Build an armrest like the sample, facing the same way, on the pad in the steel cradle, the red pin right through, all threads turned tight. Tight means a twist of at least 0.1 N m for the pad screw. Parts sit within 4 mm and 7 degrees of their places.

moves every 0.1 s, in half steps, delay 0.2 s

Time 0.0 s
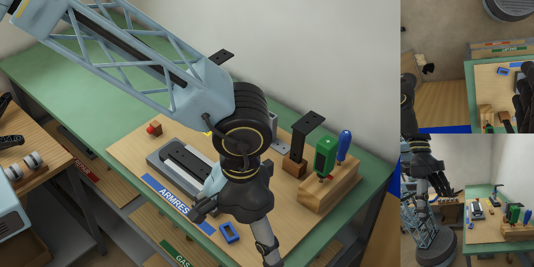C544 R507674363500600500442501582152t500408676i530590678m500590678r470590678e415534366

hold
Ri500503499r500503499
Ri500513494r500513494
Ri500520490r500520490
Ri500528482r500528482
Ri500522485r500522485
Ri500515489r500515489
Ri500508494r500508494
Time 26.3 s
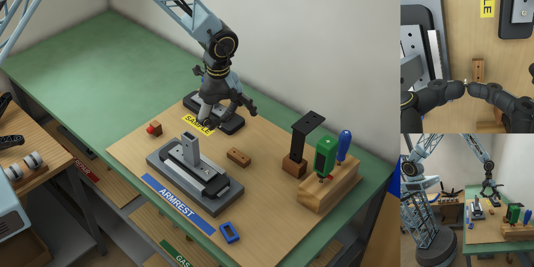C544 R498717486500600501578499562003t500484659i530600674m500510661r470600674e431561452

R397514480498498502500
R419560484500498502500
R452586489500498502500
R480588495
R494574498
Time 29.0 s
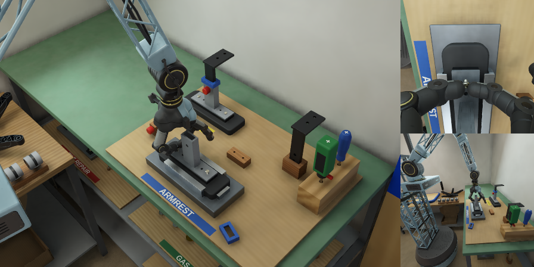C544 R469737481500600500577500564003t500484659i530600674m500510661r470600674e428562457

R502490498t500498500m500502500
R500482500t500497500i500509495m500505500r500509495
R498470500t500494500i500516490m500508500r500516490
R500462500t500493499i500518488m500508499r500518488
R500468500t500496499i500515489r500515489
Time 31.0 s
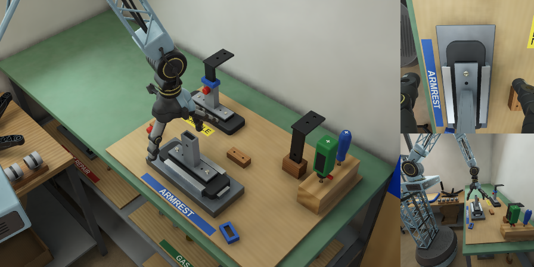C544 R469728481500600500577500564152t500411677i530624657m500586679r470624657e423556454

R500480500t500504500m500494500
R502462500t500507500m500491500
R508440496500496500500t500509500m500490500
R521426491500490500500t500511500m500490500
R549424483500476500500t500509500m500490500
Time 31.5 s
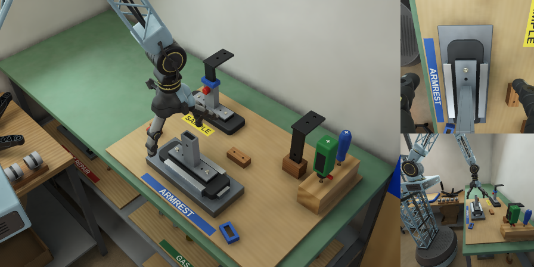C544 R469723481500600500576500564144t500414676i530624657m500582678r470624657e421554452

R580432472500462500500t500508500m500489500
R602450465498454502500t500506500m500489500e537498454
R612468462500448502500t500506499m500489500e552512459
R614478462500446500500t500507499m500489500e560520457
R616478460500448498500t500508499m500489500
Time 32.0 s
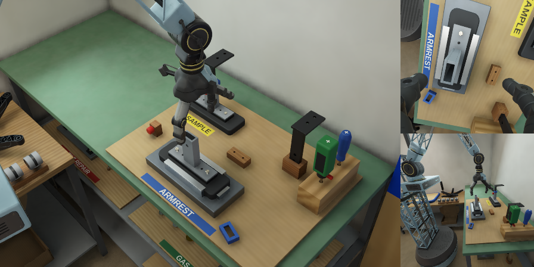C544 R488705474500600500552500585116t500426677i530624657m500565678r470624657e422547440

R614476460500448500500t500508500m500488500
R614476462500446500500t500509500m500490500
R614478460502446498500t500509500m500495500
R614478460502446498500t500510500m500497500
R614478460500446498500t500510500
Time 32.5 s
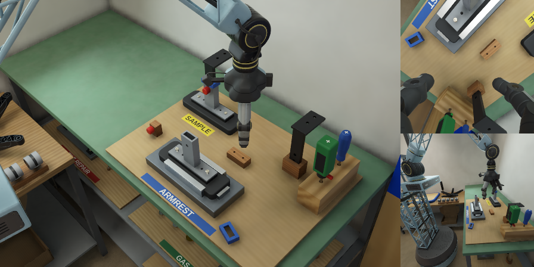C544 R519699463499600499503501600090t500437676i530624657m500550678r470624657e439554427

R614478462500448500500t500509500
R614478462500448500500t500502500i500499501m500490499r500499501
R610478460502448498500i500500499m500499500r500500499
R600482465502452498500t500502500m500501500
R584490470500460498500t500504500
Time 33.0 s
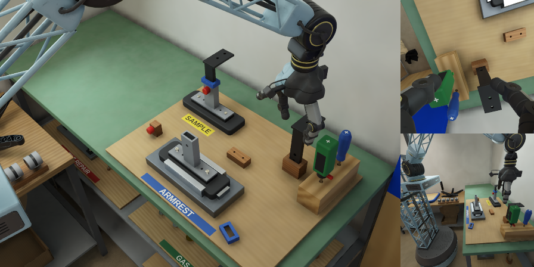C544 R550692452499600500454500589074t500447676i530624657m500544678r470624657e455567415

R557512481500474498500t500504500i500505496r500505496
R530528492500486498500i500505496r500505496
R510526497
R502514500
hold
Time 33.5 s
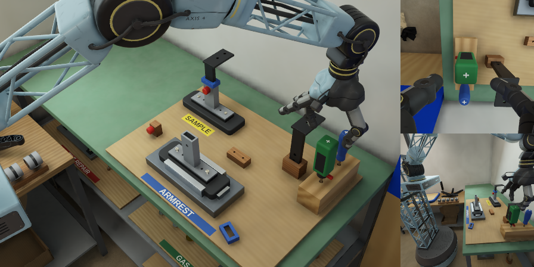C544 R567694446499600500432499573074t500450676i530623658m500547678r470623658e467581409

hold
hold
R498522498500498500500t500503500m500496500
R498544498t500507500m500493500
R500552498t500510500m500490500
R498542498t500512500m500489500
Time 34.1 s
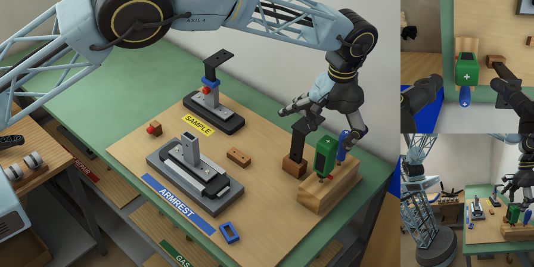C544 R567697446500600500431500573073t500450676i530625657m500547678r470625657e467582410

R498532498t500512500m500488500
R500522500t500512500m500488500
Rm500494500
R498502500t500507498i500498501m500490497r500498501
Rt500514496i500495504m500478493r500495504
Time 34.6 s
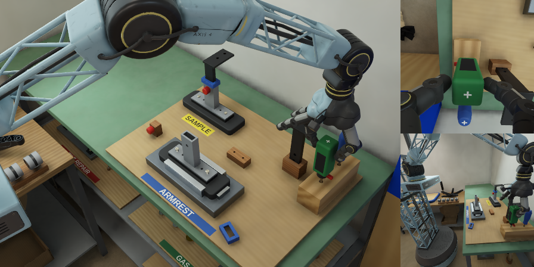C544 R567708446500600500431500573043t500465676i530625657m500531678r470625657e470587410

Rt500522492i500493506m500466486r500493506
Rt500523492i500492506m500465485r500492506
Rt500525491i500492506m500464485r500492506
Ri500492506r500492506
Ri500492505r500492505
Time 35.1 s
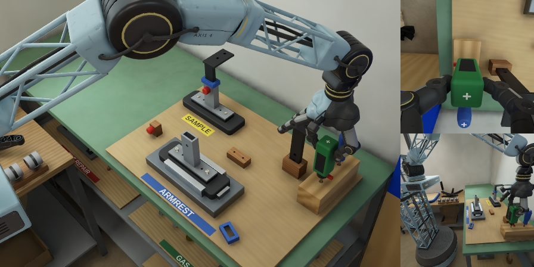C544 R567708446500600500431500573036t500469676i530618662m500528678r470618662e470587410

Ri500492505r500492505
R500496500i500492505r500492505
Ri500492505r500492505
Ri500492505r500492505
Ri500492504r500492504
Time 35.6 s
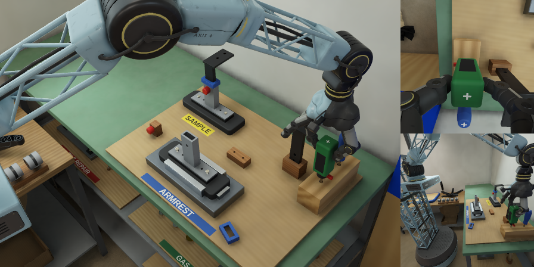C544 R567708446500600500431500573035t500469675i530606670m500528678r470606670e470587410

hold
R500486500
R500468500i500497501r500497501
R500444500
R498422500
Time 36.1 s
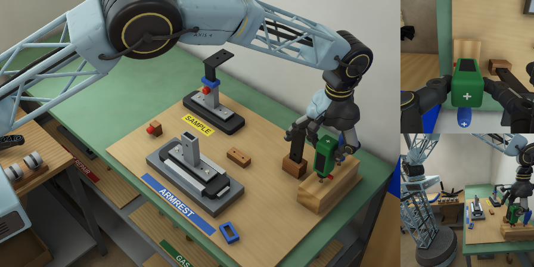C544 R567707446500600500431500573035t500469675i530596676m500528678r470596676e470587410

R482414503
R454416508
R421438512
R393466514e432412502
R379488516e430416506
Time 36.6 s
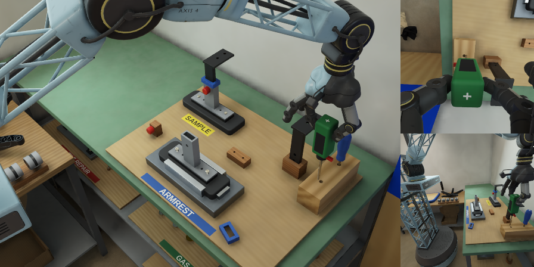C544 R562689447500600500431500573035t500469675i530594676m500528678r470594676e463574408

R375494517
R375494517
R375494517
R375492517
R375494517500498504500
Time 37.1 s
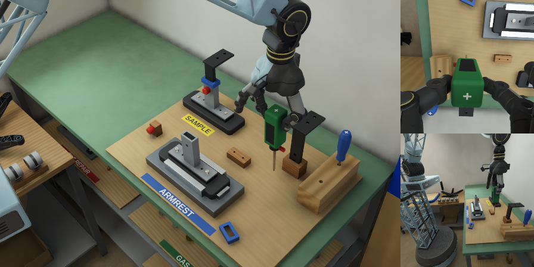C544 R531684451501600500431500573035t500469675i530594676m500528678r470594676e443552409

R383494516
R399494515
R419498512
R441504509
R464508504
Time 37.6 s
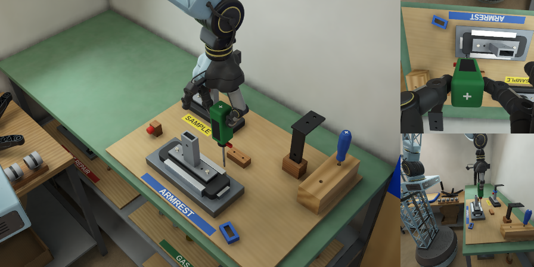C544 R499683456500600500431500572035t500469675i530594676m500528678r470594676e425538409

R486508501
R498506500
hold
hold
hold
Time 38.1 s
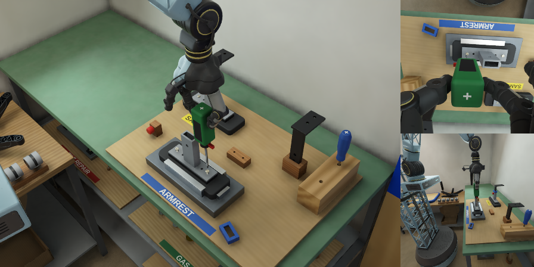C544 R490685457499600500431500572035t500469675i530594676m500528678r470594676e421536410

hold
R500502502
R500508502
R500510502
R500508502
R500508502
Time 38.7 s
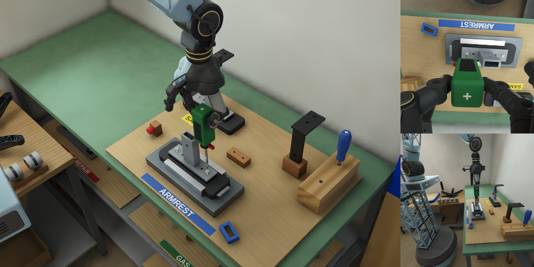C544 R490687457499600500431499572035t500469675i530594676m500528678r470594676e422537410

R500508502
R500510500
R500508500
hold
R500498500
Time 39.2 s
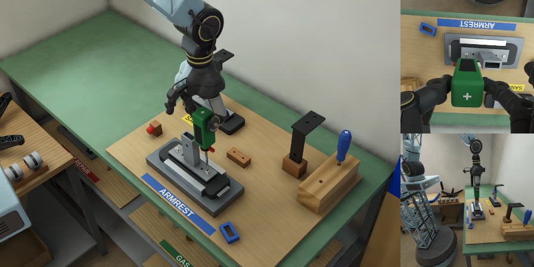C544 R490690458499600500431499572035t500469675i530594676m500528678r470594676e424538411

hold
hold
hold
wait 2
R498500498
R498504498
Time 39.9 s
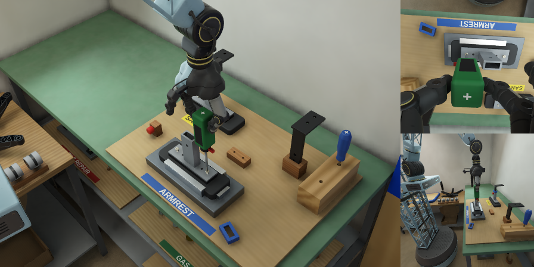C544 R490690458499600500431499572035t500469675i530594676m500528678r470594676e424538411

R498508500
R500510500
R500512500
hold
R498512498
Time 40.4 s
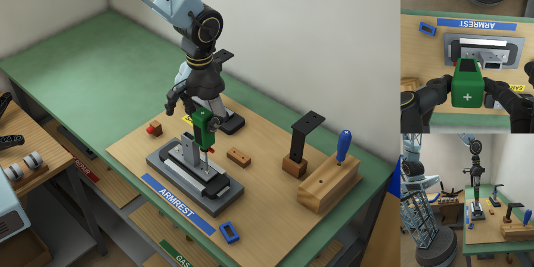C544 R490690458499600500431499572035t500470675i530594676m500528677r470594676e424538411

hold
hold
R500514500
hold
hold
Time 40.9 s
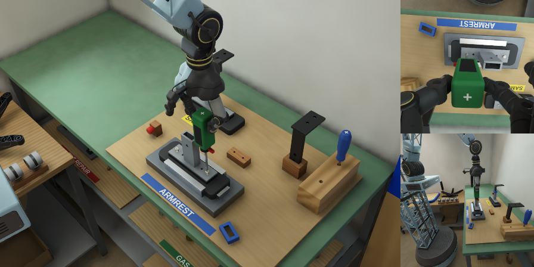C544 R490690457499600500431499572035t500470675i530594676m500528677r470594676e424538411

hold
hold
hold
R498512498
hold
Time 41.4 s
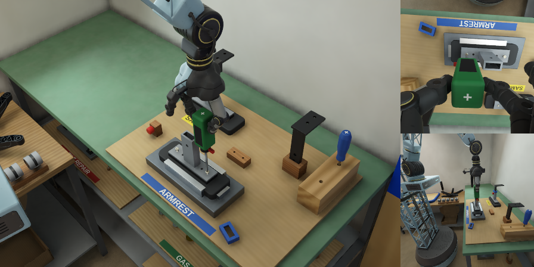C544 R490691458499600500431499572035t500470675i530594676m500528677r470594676e425539411

hold
R500514500
hold
hold
hold
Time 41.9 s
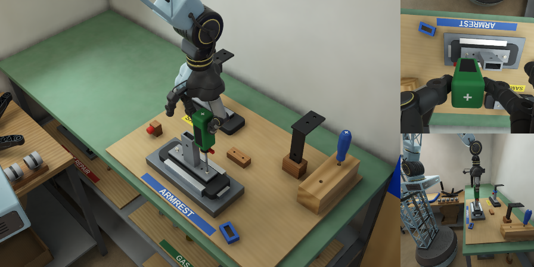C544 R490691458499600500430499572035t500470675i530594676m500528677r470594676e425539411

hold
hold
R498512498
R498514498
hold
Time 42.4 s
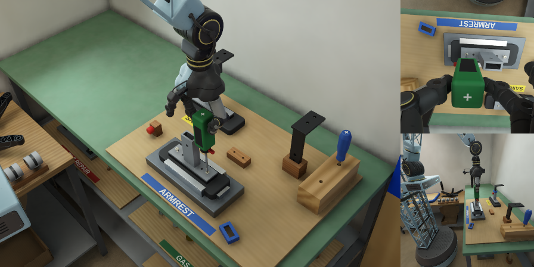C544 R490691458499600500430499572035t500470675i530594676m500528677r470594676e425539411

R500512500t500523492
hold
hold
R498514498
hold
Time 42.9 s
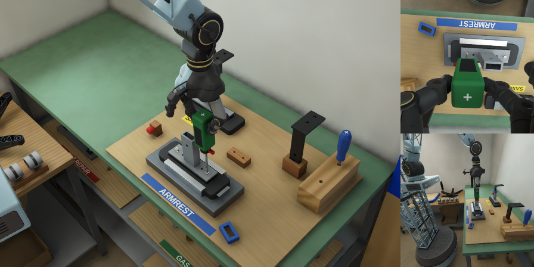C544 R490691458499600500430499572035t500470675i530594676m500528677r470594676e425539411

hold
R500512500
hold
R500514500
hold
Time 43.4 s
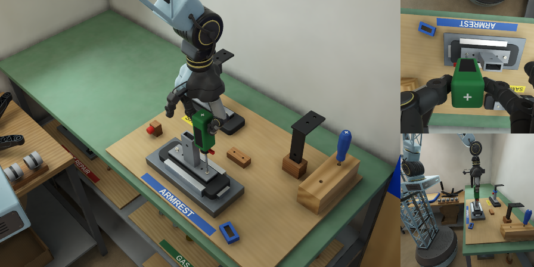C544 R490692457499600500430499571035t500470675i530594676m500528677r470594676e425539411

hold
hold
hold
hold
hold
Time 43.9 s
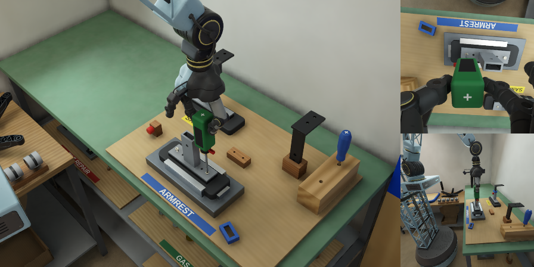C544 R490692458499600500429499571035t500470675i530594676m500528677r470594676e425539411

R498496498
R494480498
R478468497
R454458496
R428458506
R409482521
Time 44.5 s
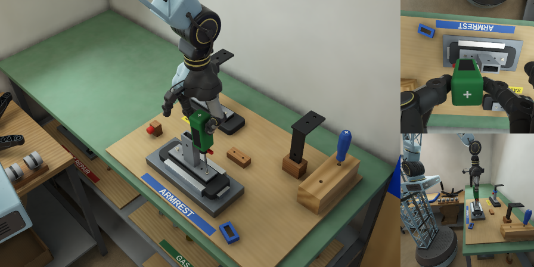C544 R487689457499600500430499571035t500469676i530594676m500527678r470594676e423538411

R419498550498502502500
R438498573
R468494580
R492492576
R505498558
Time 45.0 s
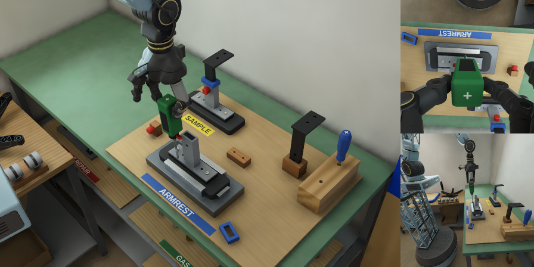C544 R467685469499600499431500572035t500469676i530594676m500528678r470594676e411532413

R506504538
R505506518
R502506506
hold
hold
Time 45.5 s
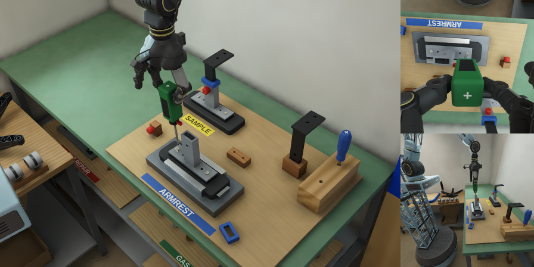C544 R468685481499600499431500572035t500469676i530594676m500527678r470594676e414535420

hold
R500500498
R498506500
R496508500
R496508502
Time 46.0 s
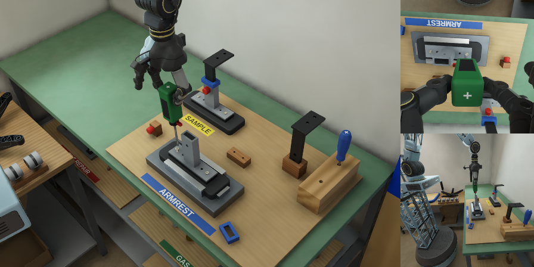C544 R468686481499600500431499572035t500469676i530594676m500527678r470594676e414535420

R498508500
R498510500
R500510500
R500508500
R500498500
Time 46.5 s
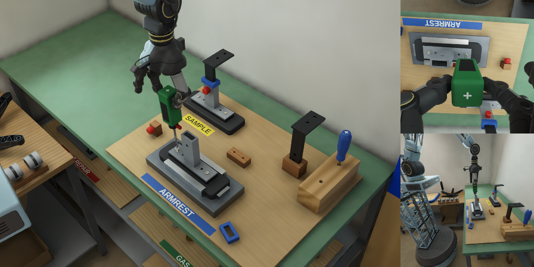C544 R467689481499600500431499572035t500469675i530594676m500528678r470594676e416536421

hold
hold
hold
hold
hold
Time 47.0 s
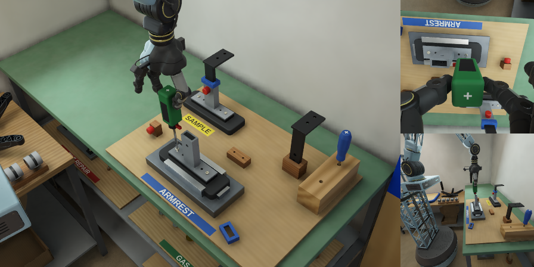C544 R467689481499600500431499572035t500469675i530594676m500528678r470594676e416536421

hold
R500500500
R500506500
R500510500
R500510500
R500512500
hold
R498512498
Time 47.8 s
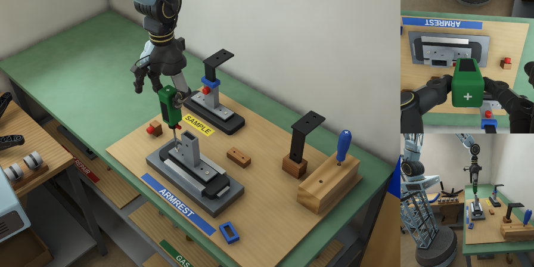C544 R467689481499600500431499572035t500469675i530594676m500528678r470594676e416536422

hold
hold
R500512498
hold
R498512500
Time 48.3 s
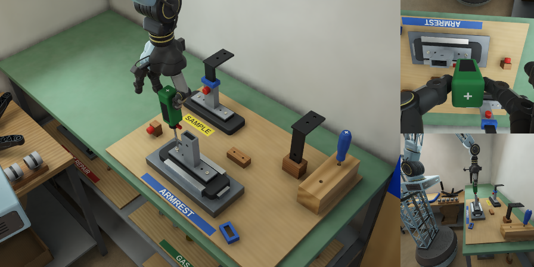C544 R467689481499600500431499572035t500470675i530594676m500528678r470594676e416536422

hold
R500512498
hold
R500512500
R500514500
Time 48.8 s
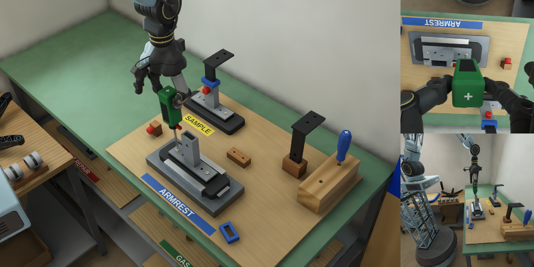C544 R467690481499600500431500572035t500470675i530594676m500528678r470594676e416536422

hold
hold
hold
hold
hold
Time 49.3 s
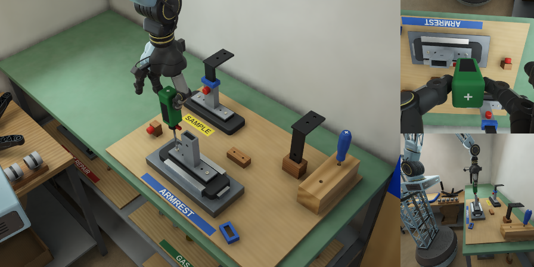C544 R467690481499600500431500572035t500470675i530594676m500528678r470594676e416536422

R500512498
hold
R498514500
hold
R500512498
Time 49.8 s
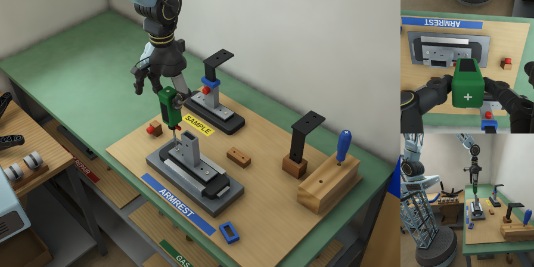C544 R467690481499600500431500572035t500470675i530594676m500528678r470594676e417537422

hold
R500512498
hold
R500512498
hold
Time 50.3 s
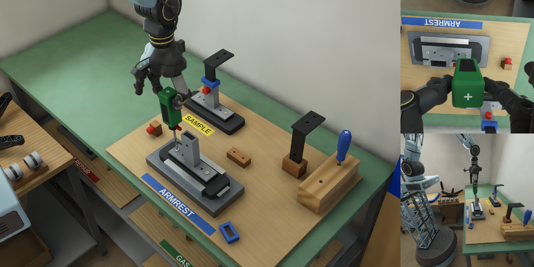C544 R467691481499600500431500572035t500470675i530594676m500528678r470594676e417537422

R500512500
hold
R500512498
hold
hold
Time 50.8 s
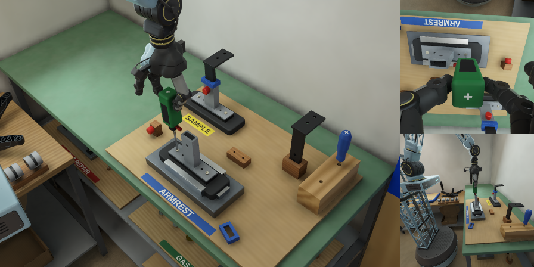C544 R467691481499600500431499572035t500470675i530594676m500528678r470594676e417537423

hold
R500514500
hold
R498512498500502500500
hold
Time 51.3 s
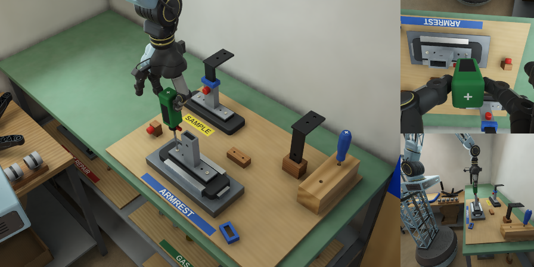C544 R468691481499600500430499572035t500470675i530594676m500528678r470594676e417537423

hold
hold
R500512498
hold
hold
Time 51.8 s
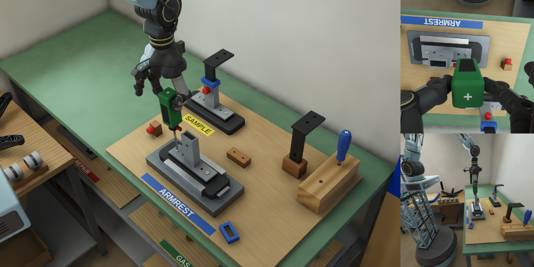C544 R467691481499600500430499572035t500470675i530594676m500528678r470594676e417537423

hold
hold
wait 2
R500494498
R504478498
R526466501
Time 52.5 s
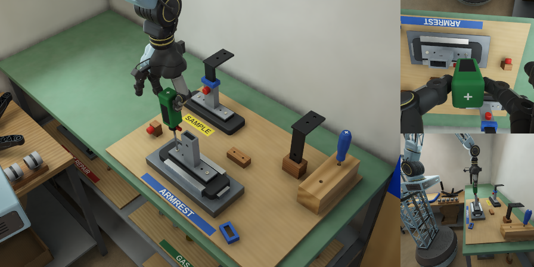C544 R467691481499600500430499572035t500470675i530594676m500528678r470594676e417537423

R554456503
R582466496500504502500
R605490490
R613500478
R608500464
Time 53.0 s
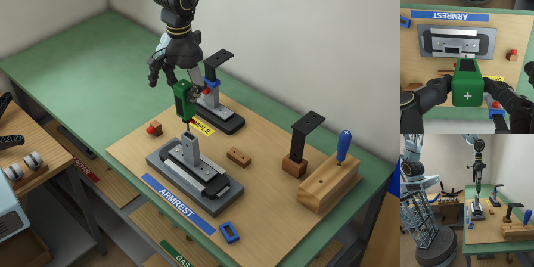C544 R481685481498600500432499573035t500469675i530594676m500528678r470594676e420538420

R605498456502502500500
R605500454
R607500454
R605500456
R605500456
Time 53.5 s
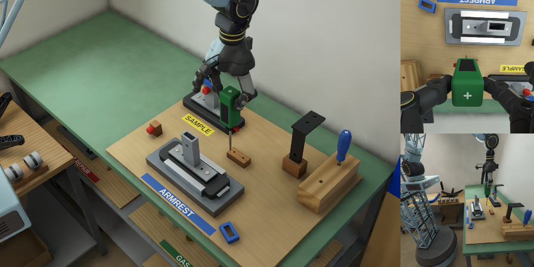C544 R510685470496600500432497574035t500469675i530594676m500528678r470594676e435547416

R605500456
R605500456
R603500455
R602500457
R602500457500502498500
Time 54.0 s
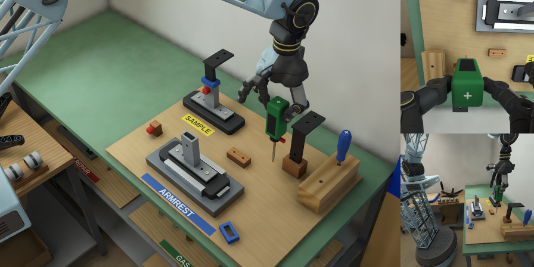C544 R539685458496600500432497574035t500469675i530594676m500528678r470594676e450559412

R592500461
R578502466
R557508475
R537514484
R516512493
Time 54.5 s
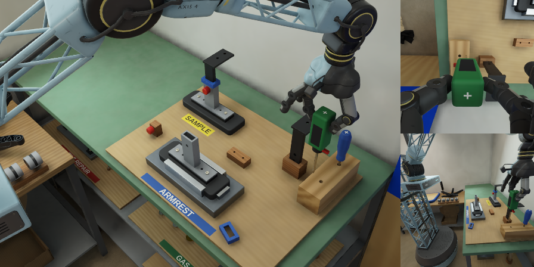C544 R564686447496600500433497574035t500469675i530594676m500528678r470594676e464576408

R504506498
hold
R500500502
hold
hold
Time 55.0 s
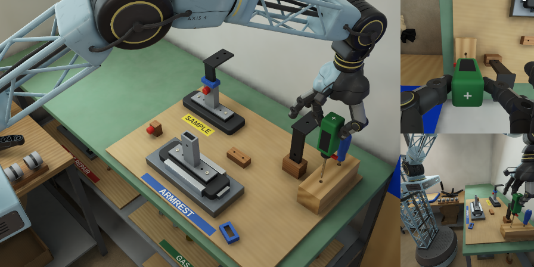C544 R567689446497600500433498574035t500469675i530594676m500528678r470594676e467581408

hold
hold
R498498500
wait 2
R498506496
R500512494
R500516494
R500518498
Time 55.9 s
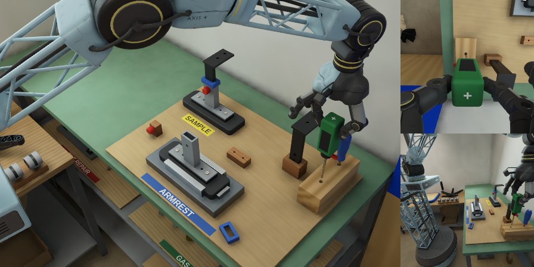C544 R567689446497600500433498574035t500469675i530594676m500528678r470594676e467581408

R498528500
R498536502
R498542502
R498544502
R500540500
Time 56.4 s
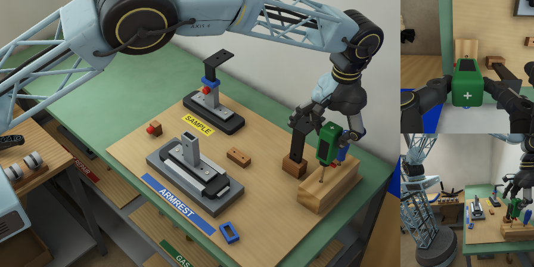C544 R567697445497600500433498574035t500469675i530594676m500528678r470594676e469584408

R500532500
R498520500
R498510500
R498502500
R500500500498502500500
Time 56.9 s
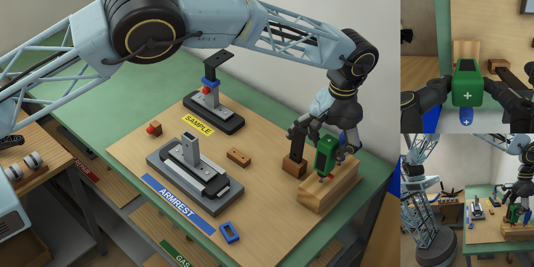C544 R567707446497600500433498574035t500469675i530594676m500528678r470594676e471589409

hold
R498496502500500500500
R498496500
R500498500t500518494m500472489
R500500500t500506498m500490497
